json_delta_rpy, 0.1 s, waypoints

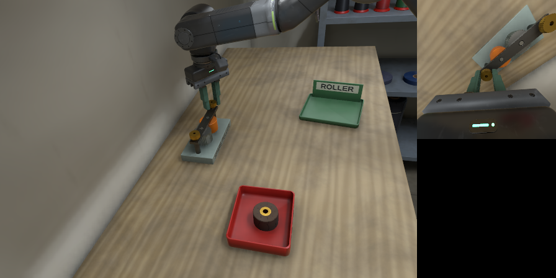R 770 -49 89, 0 0 -100, 58 82 0, 26. Base. Camera 461 625 526, 36 -71 -61, -93 -35 -14

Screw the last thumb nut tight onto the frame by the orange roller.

{"arm": {"position": {"x": -0.1, "y": -0.8, "z": 0.3}, "rotation": {"roll": 0.0, "pitch": 0.1, "yaw": -36.5}, "grip": 0.00}, "base": {"forward": 0.1, "left": 0.0, "turn_left": 0.0}}
